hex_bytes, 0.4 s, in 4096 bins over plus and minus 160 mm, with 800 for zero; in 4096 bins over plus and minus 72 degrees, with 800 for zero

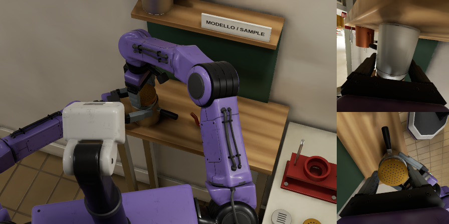R -131 1154 897, 0 100 0, -47 0 -88, 78. L -134 1196 896, 93 14 34, -34 0 94, 85. Base. Camera 1277, -4 81 58, 100 5 0

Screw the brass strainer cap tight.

8087FC80380480CCD23CB80080080080080080033D800800800
